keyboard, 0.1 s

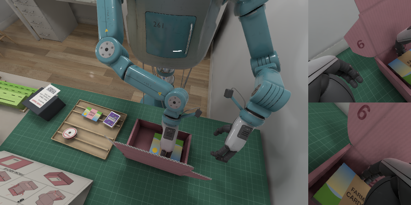R 59 575 138, -2 100 1, -29 0 -96, 85, tips 15 -1 125, 21 98 125, 4 99 125. L 227 501 133, -23 97 8, 30 0 95, 59, tips 15 -9 124, 21 -84 125, 4 -84 125. Base. Camera 630, 1 86 52, 100 -1 0

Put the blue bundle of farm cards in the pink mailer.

R> f10 x15
